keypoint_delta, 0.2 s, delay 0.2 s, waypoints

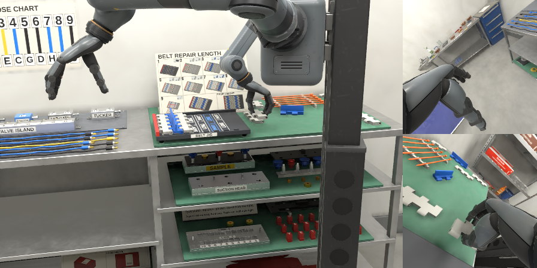R 210 511 1836, 0 100 1, 99 0 14, 32, tips 17 23 123, 26 72 124, 6 72 124, -14 68 121. L -301 247 1127, 0 100 0, 98 0 21, 96, tips 17 13 122, 29 -106 123, 6 -107 125, -18 -107 121. Base. Camera 598, -1 31 95, 100 3 0

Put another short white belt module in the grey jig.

R401501485513500501486501499t502518495i499488497m500494498r500498499 L500500500 B500500500
